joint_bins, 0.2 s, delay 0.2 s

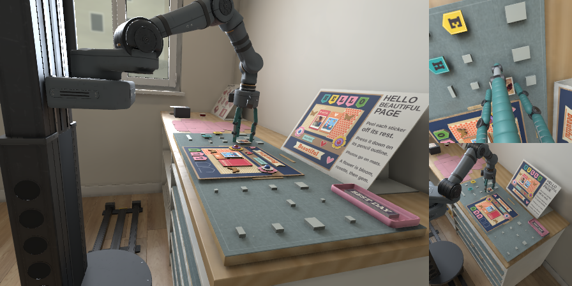R joints 37 -60 55 84 -3 46 -116, 587 103 41, 0 10 -99, 86 50 5, 70. Torso joints 751. Base. Camera 220 -791 251, 26 93 -25, 97 -25 7

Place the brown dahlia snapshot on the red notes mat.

132 124 120 131 125 132 149 130 129 128 128 128
